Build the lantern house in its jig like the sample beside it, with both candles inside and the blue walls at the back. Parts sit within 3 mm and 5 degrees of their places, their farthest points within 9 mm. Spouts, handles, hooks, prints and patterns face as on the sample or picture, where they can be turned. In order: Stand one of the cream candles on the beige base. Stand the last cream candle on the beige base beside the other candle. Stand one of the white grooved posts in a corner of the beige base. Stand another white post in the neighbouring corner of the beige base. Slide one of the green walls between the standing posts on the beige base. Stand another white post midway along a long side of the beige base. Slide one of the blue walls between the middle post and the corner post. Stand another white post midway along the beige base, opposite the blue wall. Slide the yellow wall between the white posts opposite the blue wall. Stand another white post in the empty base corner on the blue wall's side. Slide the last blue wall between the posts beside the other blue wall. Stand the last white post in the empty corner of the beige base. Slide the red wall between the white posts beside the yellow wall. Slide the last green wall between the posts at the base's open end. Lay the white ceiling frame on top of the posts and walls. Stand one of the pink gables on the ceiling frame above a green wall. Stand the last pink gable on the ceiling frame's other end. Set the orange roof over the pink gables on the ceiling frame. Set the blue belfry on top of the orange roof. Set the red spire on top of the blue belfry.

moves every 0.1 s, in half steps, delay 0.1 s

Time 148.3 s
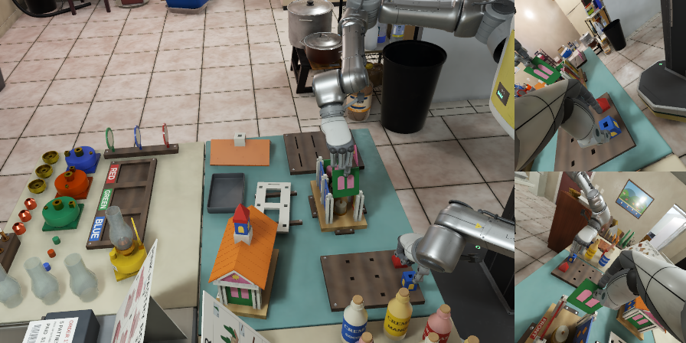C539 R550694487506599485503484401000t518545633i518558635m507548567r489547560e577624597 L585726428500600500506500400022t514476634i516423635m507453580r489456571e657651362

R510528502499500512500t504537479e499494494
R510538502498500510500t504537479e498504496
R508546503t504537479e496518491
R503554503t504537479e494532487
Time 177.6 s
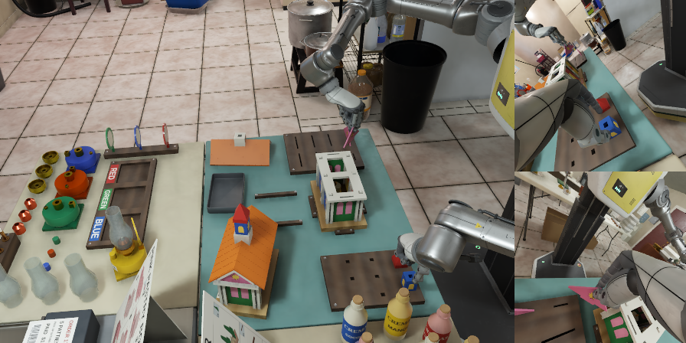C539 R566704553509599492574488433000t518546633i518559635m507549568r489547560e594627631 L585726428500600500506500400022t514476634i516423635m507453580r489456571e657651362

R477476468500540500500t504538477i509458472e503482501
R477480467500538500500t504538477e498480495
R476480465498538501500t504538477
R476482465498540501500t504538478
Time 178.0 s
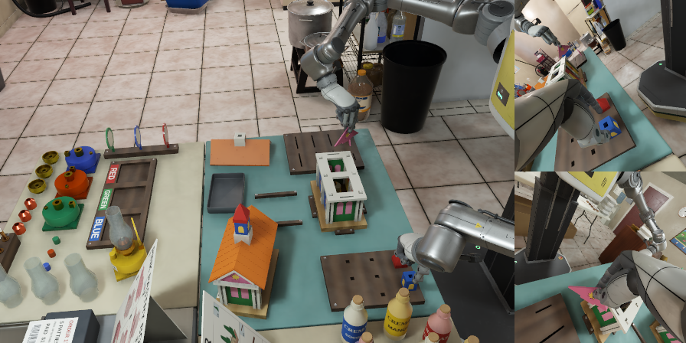C539 R561700546507599490555488417000t518546633i518559635m507549568r489547560e594623631 L585726428500600500506500400022t514476634i516423635m507453580r489456571e657652362

R474482466498540501500t504538478
R474484466498538501500t504538478
R476486465499538503500t504538478
R476486465499538503500t504538478e495476489
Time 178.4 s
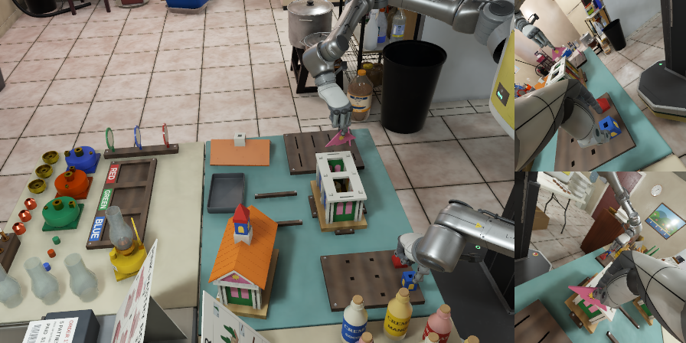C539 R555697538504599489529488405000t518546633i518559635m507549568r489547560e594620630 L585726428500600500506500400022t514476634i516423635m507453580r489456571e657652362

R477490467499538503500t504538478e494472485
R482496473501530502500t503538478e494476485
R488504481500522500500t503538478e492490486
R494512492498512501500t503538478e494500492
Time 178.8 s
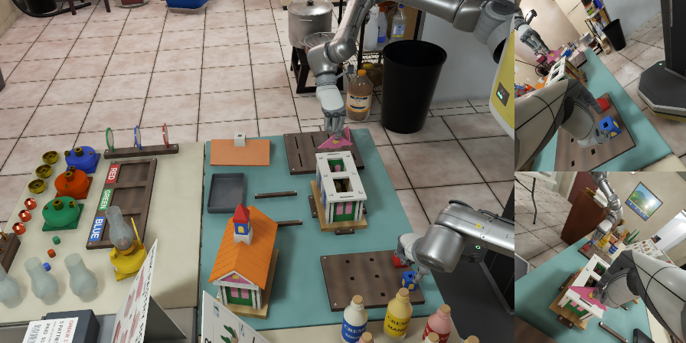C539 R550696532502599489507488401000t518546633i518559635m507549568r489547560e593615627 L585726428500600500506500400022t514476634i516423635m507453580r489456571e657651362

R499518498t503538478
R503514503t503538478
Rt503538478
Rt503538478
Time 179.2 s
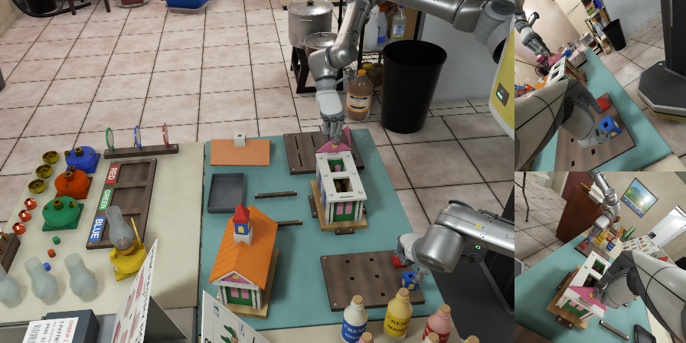C539 R550699532501599488505488401000t518546633i518559635m507549568r489547560e593616627 L585726428500600500506500400022t514476634i516423635m507453580r489456571e657652362

Rt503538478
Rt503538478
R501500502498500501500t503538478
R500502504494502501500t503538478i509458471
R501504506492502501500t503538478
R501504506494500501500t503538478
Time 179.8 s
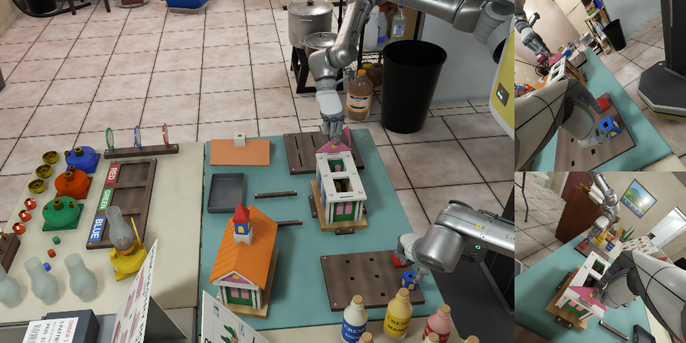C539 R549699532500599485505485401000t518546633i518559635m507549568r489547560e594618629 L585726428500600500506500400022t514476634i516423635m507453580r489456571e657652362

R502506504496500500500t503538478
R503508501t503538478
R503510501t503538478
R501510502t503538478
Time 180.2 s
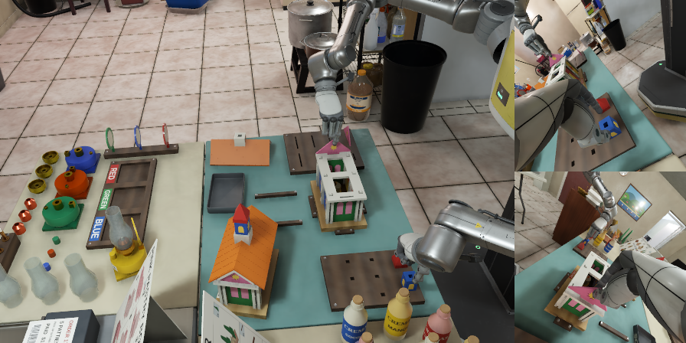C539 R549701533500598483505483402000t518546633i518559635m507549568r489547560e594620629 L585726428500600500506500400022t514476634i516423635m507453580r489456571e657652362

R501510502t503538478
R501510502t503538478
Rt503537478
R503506503t503537478
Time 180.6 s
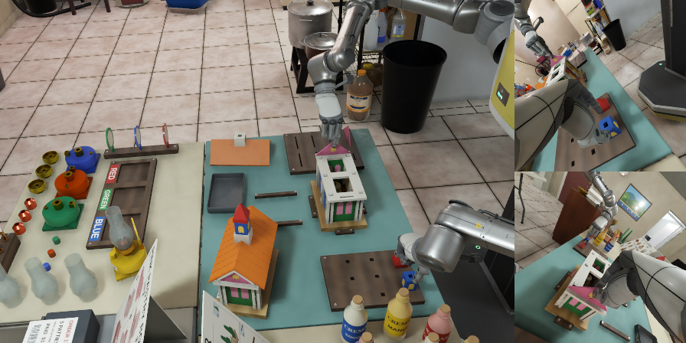C539 R549703533500598482505482402000t518546633i518559635m507549568r489547560e593622629 L585726428500600500506500400022t514476634i516423635m507453580r489456571e657652362

Rt502537478
Rt502537478
Rt501531484i507464479
R503504503t500512495i502485494
R503502503t500499500i500501500
